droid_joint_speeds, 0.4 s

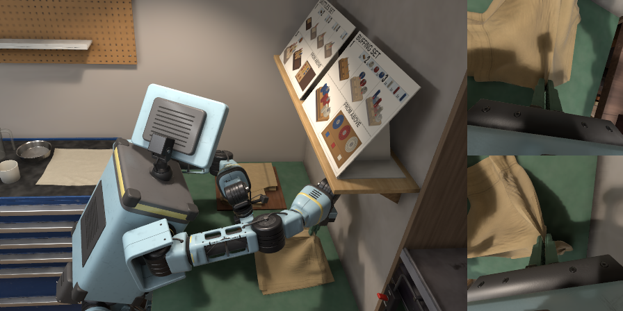R joints 132 15 -105 46 -67 93 -53, 652 -171 149, -11 7 -99, 99 -12 -12, 4. L joints 115 -5 -75 99 65 -97 89, 430 -145 156, 34 -20 -92, -19 -97 15, 5. Torso joints 375. Base. Camera -32 -1124 1241, 29 78 -56, 95 -32 4

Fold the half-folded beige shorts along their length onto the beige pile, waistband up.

[0.15, -0.10, -0.04, -0.19, 0.19, 0.10, 0.07, 0.98, 0.16, 0.14, 0.16, 0.08, 0.21, -0.10, -0.21, 0.94, 0.002, 0.000, 0.000, 0.000]
